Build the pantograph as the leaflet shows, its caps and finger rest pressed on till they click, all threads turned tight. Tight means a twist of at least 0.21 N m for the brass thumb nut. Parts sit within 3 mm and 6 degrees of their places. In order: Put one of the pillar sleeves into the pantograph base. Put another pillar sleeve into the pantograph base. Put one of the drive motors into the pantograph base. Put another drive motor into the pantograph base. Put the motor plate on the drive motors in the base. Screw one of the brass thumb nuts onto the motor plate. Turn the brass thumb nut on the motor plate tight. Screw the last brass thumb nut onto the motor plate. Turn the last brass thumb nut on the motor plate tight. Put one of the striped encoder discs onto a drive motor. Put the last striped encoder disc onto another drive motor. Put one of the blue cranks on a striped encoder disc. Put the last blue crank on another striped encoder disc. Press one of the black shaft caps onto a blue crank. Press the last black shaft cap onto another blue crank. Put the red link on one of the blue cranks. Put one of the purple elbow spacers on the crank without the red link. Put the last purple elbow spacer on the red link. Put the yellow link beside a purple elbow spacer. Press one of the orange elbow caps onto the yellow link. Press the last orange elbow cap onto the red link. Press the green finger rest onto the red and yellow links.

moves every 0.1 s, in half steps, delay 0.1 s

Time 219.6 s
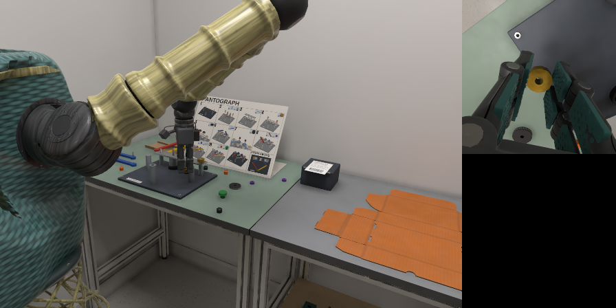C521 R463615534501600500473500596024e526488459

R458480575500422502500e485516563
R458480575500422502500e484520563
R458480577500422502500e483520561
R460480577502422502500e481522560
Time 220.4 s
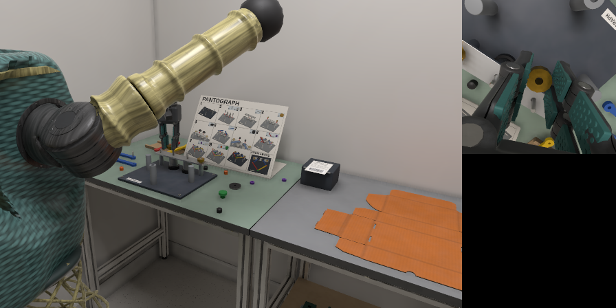C521 R446606565500600499401501517024e518496488

R458490577500420502500
R459500575500424500500
R465520563500444500500e472538560
R472538547502464500500e480540548
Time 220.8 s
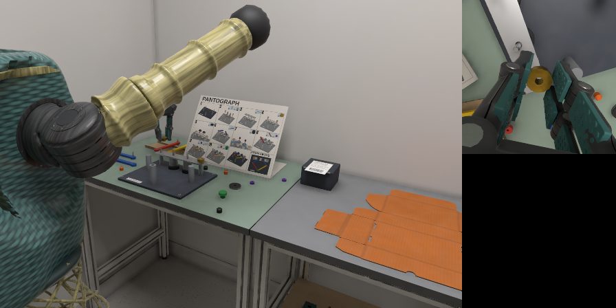C521 R436603584500600498412500453024e511502501

R487544525502482502500
R497538507
R500520498
R500506498
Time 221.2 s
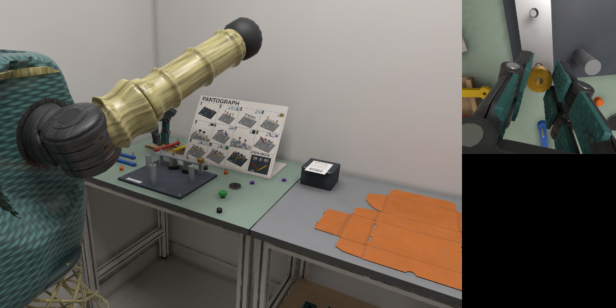C521 R433612591500600499421499439024e508509509

hold
hold
R500502500
R500506500
R498508500
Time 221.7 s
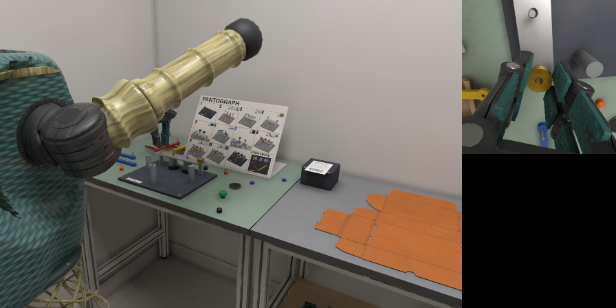C521 R433613591500600499421499439024e508509509

R500510500
R500510500
R500510500
R500510500
